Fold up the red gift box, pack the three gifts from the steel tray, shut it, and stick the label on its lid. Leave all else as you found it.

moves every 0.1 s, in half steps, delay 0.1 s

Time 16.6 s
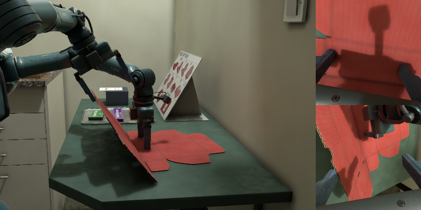C513 R466544489549586513583450524110e432497407 L488595516501600500522499402110e429527561

R474544493497500512500e503506495
R444580483493500526500e512520493
R432608480490502534500e521534497
R434614477489504538500e527544498
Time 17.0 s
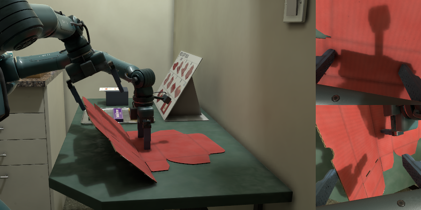C513 R456557486533594509590466526110e435501407 L488595516501600500522499402110e429527561

R439592458493512541500e519542479
R447558435495524544500e504536453 L494508498502500501500
R469526416498536544500e492532431 L484474492503496492500
R495506409498546544500e483530423 L469436485506492483494
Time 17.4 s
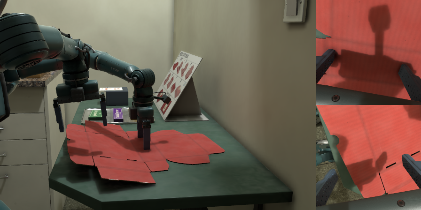C513 R446571474504600503599496512110e436509398 L487594515502600500523500403110e428525562

R515496414502552542500 L448426474509492468500
R529496429507552540500 L425452466511494462491
R547498449512552536500 L411478461513498458500
R560500470516554534500 L407490459513500458494
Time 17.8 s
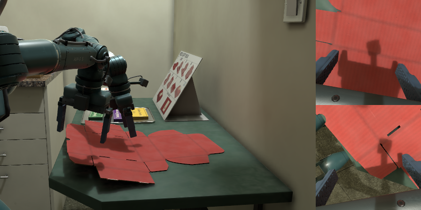C513 R450571460479597510595523479110e433514387 L475583510525597507527500404098e422514567

R575500491522556529500 L406496458511500457500
R586500508527556525500e506528494 L412506460511500457500
R591502518528554523500e511528505 L433538471513500458500
R594502520529554521500e515532510 L459566483511498464500
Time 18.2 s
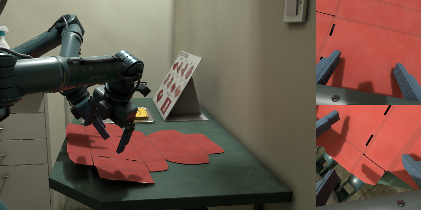C513 R469570459468586541570550449110e434523383 L455585501557581516527500404092e420502557

R597502522530556520500e515534510 L480568490505498477500
R599500524530556520500 L493550496501500491500
R600498522530556520500e517554514 L500526500
R603500521529556521500e515564517
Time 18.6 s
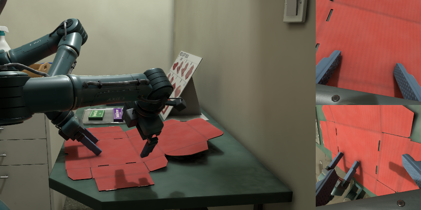C513 R489570463479569569537571440110e437532386 L452594500566573518527499404091e425506547

R601504520530556520500e514568516 L499518502e501510506
R597506522531556518500e509568515 Le504508500
R593512522535556516500e502564508
R584522525538554511500e495574504
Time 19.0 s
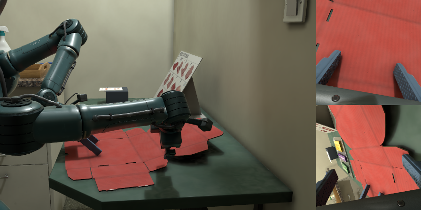C513 R509571467502549587503587451110e440546389 L452594500566573518527499404091e425507547

R567538529541552503500e483590494
R550544530541548496500e474598493
R527532517527532496500
hold
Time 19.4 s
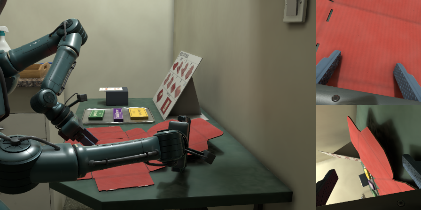C513 R520579472530526592491597476110e436563389 L452594500566573518527499404091e425506547

R502498504502502497500
hold
hold
hold
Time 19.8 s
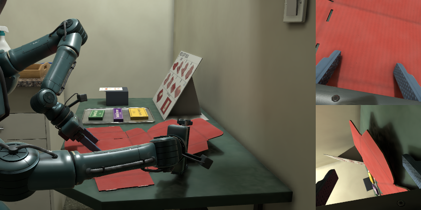C513 R520579472532525592492597477110e436563389 L452594500566572518527499404091e425506547

hold
hold
R502502501
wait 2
R513500535
R525500568
R526500578
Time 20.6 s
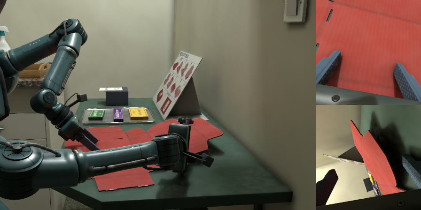C513 R523578480531524592492597477110e439563395 L452594500566572518527499404091e425506547

R518496557498498496500
R489460531494484477500
R460426510486466455500
R443420496483454446500e504458479
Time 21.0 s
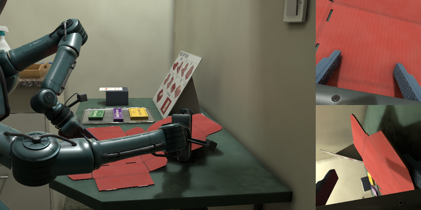C513 R522573487527524593505596473110e441562401 L452594500566572518527499404091e425506547

R436432492481448448500e506460487
R430446486483444449500e502466489
R426452481485444450500
R421460475489444450500
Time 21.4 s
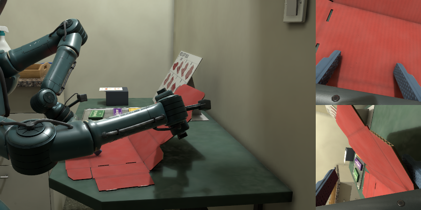C513 R506559484499533595555579474110e442553397 L452594500566572518527499404091e425507547

R418470468492442450500
R411480464494444446500
R407488459495448445500e478492453
R400504457496456440500e465498432
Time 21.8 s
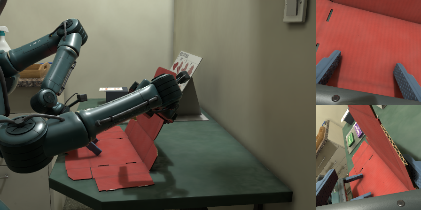C513 R488554477477543588587549499110e439551390 L452594500566572518527499404091e425507547

R395518456496462436500
R392536454495464437500
R393550452491464444500
R394568458483474463500
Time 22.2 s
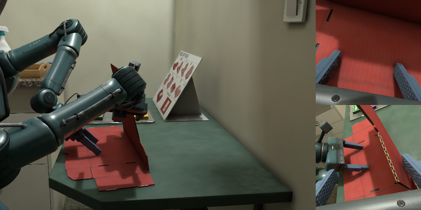C513 R465561468478557579597506523110e428554373 L452594500566572518527499404091e425507547

R400572466477488480500e443494444
R435550479483496494500
hold
R498504499
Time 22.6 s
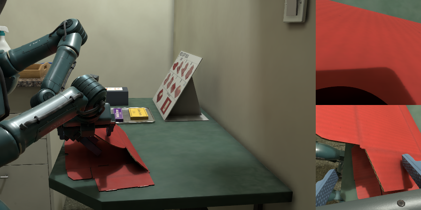C513 R451570463480567571596499527110e419553365 L452594500566572518527499404091e425507547

R502502501
R508498503
R536476511
R572452521
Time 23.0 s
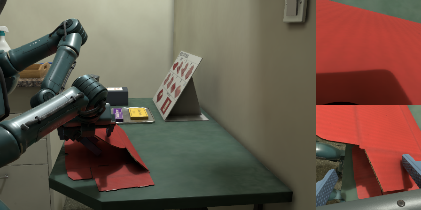C513 R454569464480567571596500528110e422553367 L452594500567572518527499404091e425507547

R600448529
R614460533e570476579
R619482534
R617500528
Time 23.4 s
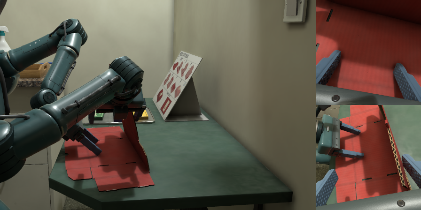C513 R476560470479567571596501528110e436549383 L452594500566572518527499404091e425507547

R601516506
R578520479498502499497 L501514503499500509500
R539516440495502497500 L503494507497500519500
R500512415487500494488 L506474513493500529500
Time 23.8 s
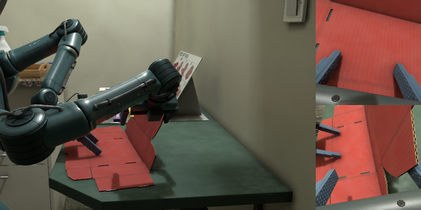C513 R491562468478567571596501528107e441548393 L452594500565574518527500404091e425506548

R447512428475500491500e460490426 L513468520491498532500
R405516460466500490491e453484422 L516478523491500532500
R384522484460500488500e455480433 L519492526490500534500
R382528495458500487492 L519498526490500534500
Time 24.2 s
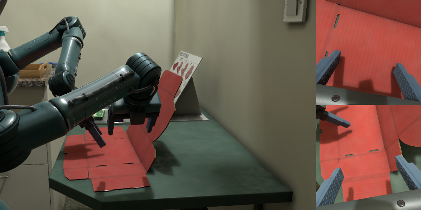C513 R475566455485583553596500528089e432545377 L456589505543589513528500404092e420505563

R388532515458500487500 L519500526490500534500
R396540535458500487495 L518502528491500532500
R409546556461500487500 L519506529491500532500
R421548568465500484495 L519508526489500531500
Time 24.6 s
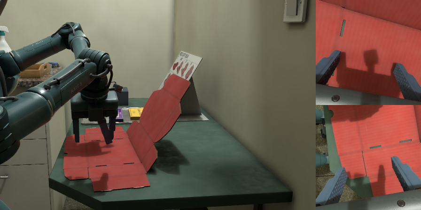C513 R456573460493595530596498527076e431543376 L459589510523597507528500404092e419509570

R428550575465500484500 L517518521489500531500
R434554576467500486500 L516530515490500530500
R448568573476500489500 L510538507494500520500
R462576566487500494500e529518592 L503538502e509520497
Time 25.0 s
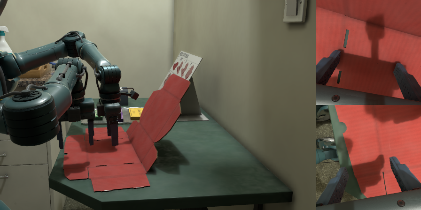C513 R442584476505600505596494528071e443540396 L463593514501600500528499404092e420517574

R480566542494500498500 L500526500e506506494
R495544516
R503522502
R503510499
